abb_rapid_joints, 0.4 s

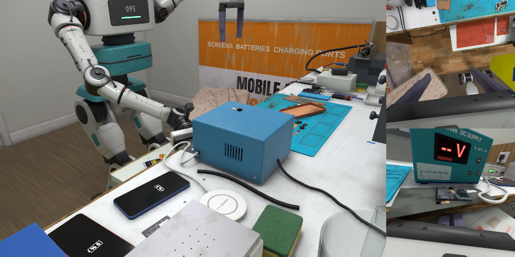R joints 47 11 -75 46 -34 -59 -69, 732 -235 21, 89 -40 -23, -41 -91 0, 6. L joints -38 130 47 99 120 -86 36, 445 307 309, 0 0 -100, 0 -100 0, 128. Torso joints 296. Camera 1118 -774 449, -58 69 -42, 77 63 -3
T_ROB_R: MoveAbsJ [47.4,11.1,-75.4,46.1,-34.0,-58.8,-69.1], vmax, fine, tool0;
T_ROB_R: g_MoveTo 6.0;
T_ROB_L: MoveAbsJ [-38.3,130.1,46.9,99.1,120.1,-86.2,36.0], vmax, fine, tool0;
T_ROB_L: g_MoveTo 128.0;
Set_torso [296.4];

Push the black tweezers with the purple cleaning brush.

T_ROB_R: MoveAbsJ [46.9,9.8,-72.8,46.1,-31.5,-65.5,-70.8], vmax, fine, tool0;
T_ROB_R: g_MoveTo 0.0;
